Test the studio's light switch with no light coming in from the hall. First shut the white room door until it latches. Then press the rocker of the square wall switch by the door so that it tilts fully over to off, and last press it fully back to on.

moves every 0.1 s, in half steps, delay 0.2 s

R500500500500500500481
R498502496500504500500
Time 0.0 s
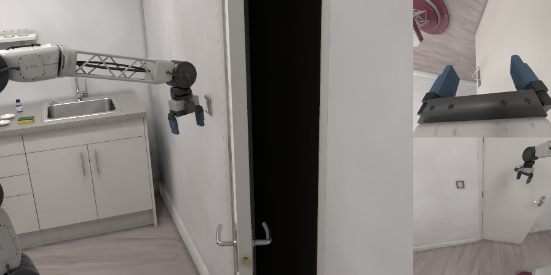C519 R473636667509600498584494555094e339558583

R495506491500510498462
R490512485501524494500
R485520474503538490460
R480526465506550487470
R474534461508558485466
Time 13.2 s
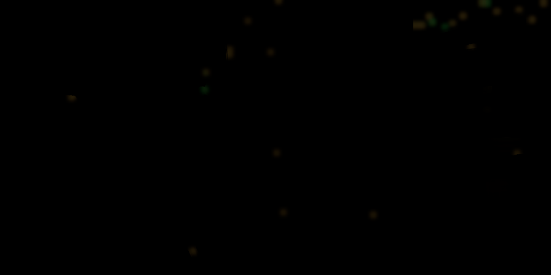C519 R483665819560578518528500404000e382599674

R506500501
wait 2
R494498497
R481498490500500500540
R457496471500500502540
R441492451500500504540
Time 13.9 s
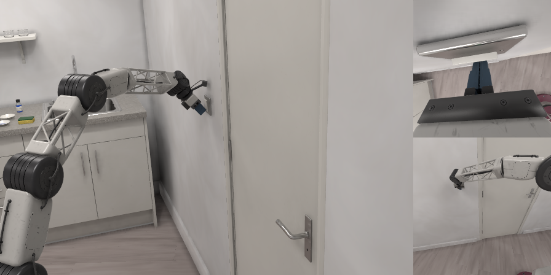C519 R482665818560578518528500404000e382598673

R433484432500500504540
R437484418498500504540
R444480407498500504540
R453478404500500504540
R460480409499500506540
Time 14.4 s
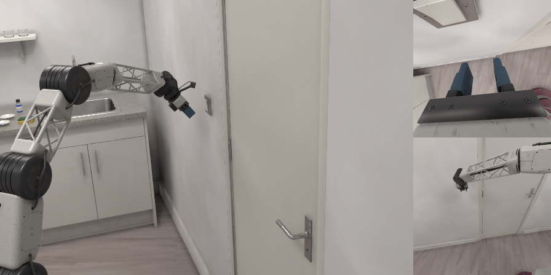C519 R467662800557580517529500404045e371585655

R467482418497500506534
R479488439
R488492462
R494498483
hold
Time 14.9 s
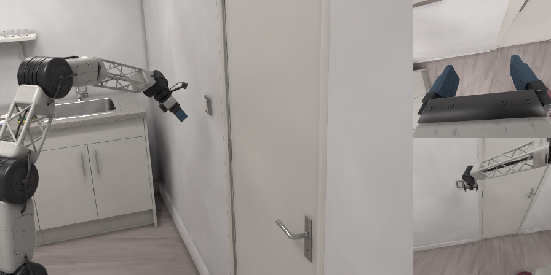C519 R460658781555582517529500404094e363576638

R500502500
hold
hold
hold
hold
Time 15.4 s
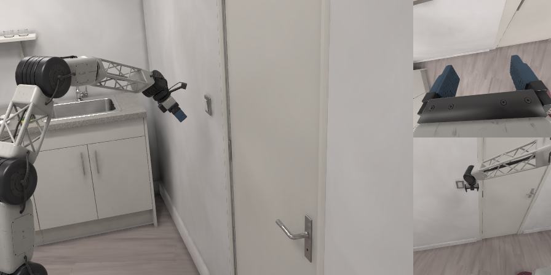C519 R459658781555582516529500404094e363576638

hold
hold
hold
hold
hold
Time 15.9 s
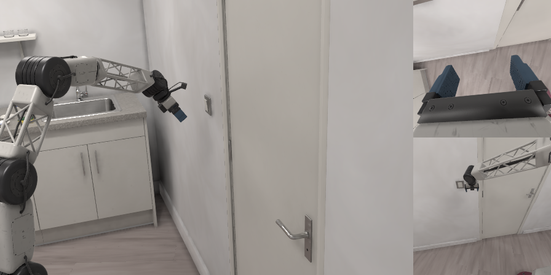C519 R459658781555582516529500404094e363576638

done
